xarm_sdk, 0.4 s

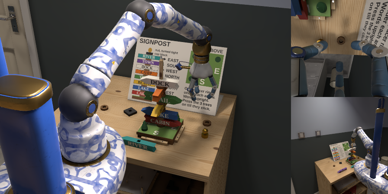R 588 -233 903, -1 -3 -100, 89 -45 0, 56, tips 0 -36 147, 31 18 146, -31 18 147. Base. Camera -704 -517 1666, 80 32 -51, 37 -93 -2
arm.set_servo_cartesian([588.0, -232.7, 903.0, 179.9, 1.7, 63.1])
arm.set_gripper_position(332)
arm.move_thumb(0.0, -36.0, 146.5)
arm.move_index(30.8, 17.9, 146.4)
arm.move_middle(-30.8, 17.9, 146.5)
base.move(0.0, 0.0, 0.0)

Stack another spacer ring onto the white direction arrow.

arm.set_servo_cartesian([582.8, -260.9, 835.7, 180.1, -0.1, 59.8])
arm.set_gripper_position(335)
arm.move_thumb(0.0, -36.1, 146.4)
arm.move_index(31.1, 18.0, 146.5)
arm.move_middle(-31.1, 18.0, 146.6)
base.move(0.0, -0.1, 0.0)
